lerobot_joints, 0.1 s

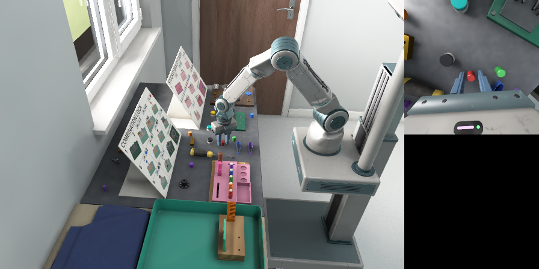R joints -18 35 -27 117 28 33 31, 505 -29 15, 1 0 -100, -87 -50 -1, 30. Torso joints 470. Base. Camera 492 1189 1005, 7 -79 -61, -100 -9 0
{"j1.pos": -17.8, "j2.pos": 35.2, "j3.pos": -26.7, "j4.pos": 117.3, "j5.pos": 28.4, "j6.pos": 33.3, "j7.pos": 31.3, "grip.pos": 27, "t1.pos": 469.7, "forward.pos": 0.0, "left.pos": 0.0, "turn_left.pos": 0.0}

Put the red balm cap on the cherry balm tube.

{"j1.pos": -17.8, "j2.pos": 35.1, "j3.pos": -26.7, "j4.pos": 117.3, "j5.pos": 28.4, "j6.pos": 33.3, "j7.pos": 31.3, "grip.pos": 0, "t1.pos": 469.7, "forward.pos": 0.0, "left.pos": 0.1, "turn_left.pos": 0.0}
